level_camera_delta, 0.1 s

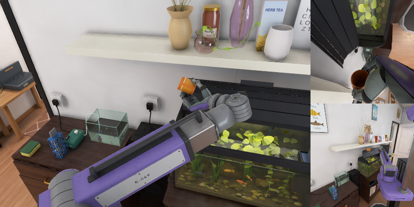R 104 472 753, -48 -32 82, -32 93 18, 45, tips 16 12 123, 21 72 123, 4 73 123, -13 69 119, -27 66 108. Camera 980, -4 58 82, 100 6 0

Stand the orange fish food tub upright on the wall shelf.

R448457512505490472485t500510498i500492499m500495499r500500500
